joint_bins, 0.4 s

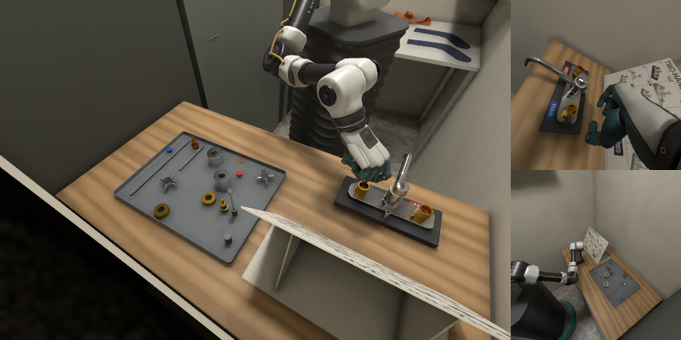R joints 15 40 97 47 -74 -9, 502 -417 135, 0 0 -100, 97 23 0, 19, tips 17 23 106, 17 70 108, 7 43 74, -10 41 66, -22 40 59. Torso joints 448. Base. Camera 710 -798 589, -59 27 -76, 47 88 -4

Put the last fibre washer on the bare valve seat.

116 146 108 177 142 66 49 128 128 128 128 128 128 128 128 128 128 128 128 128 128 128 128 128 128 128
